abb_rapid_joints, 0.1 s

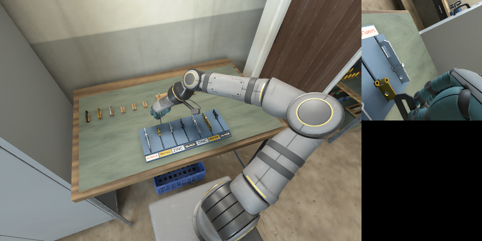R joints 77 53 88 117 -18 41 -84, 452 68 89, 31 7 -95, -1 100 7, 0, tips 13 35 105, 20 46 105, 5 44 106. Torso joints 507. Base. Camera 11 134 622, 58 -20 -79, -32 -95 0
MoveAbsJ [77.2,52.9,88.3,116.7,-18.1,41.4,-84.5], vmax, fine, tool0;
g_MoveTo 0.0;
Set_thumb [12.7,34.9,104.8];
Set_index [20.4,45.8,105.0];
Set_middle [5.1,44.1,105.5];
Set_torso [507.5];
Set_base [0.0,0.0,0.0];

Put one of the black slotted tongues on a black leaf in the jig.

MoveAbsJ [96.3,55.8,95.6,126.2,-18.0,46.9,-90.0], vmax, fine, tool0;
Set_thumb [13.4,46.8,100.3];
Set_index [19.2,40.9,103.2];
Set_middle [4.6,37.5,102.0];
Set_base [0.0,0.1,0.0];
